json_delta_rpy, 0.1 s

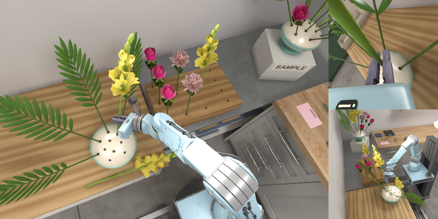R 575 342 1043, 58 75 -33, 66 -66 -35, 7. Base. Camera 269 315 1793, 34 -20 -92, -36 -93 7

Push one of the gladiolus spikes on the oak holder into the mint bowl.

{"arm": {"position": {"x": -0.7, "y": 0.6, "z": -3.2}, "grip": 0.10}}
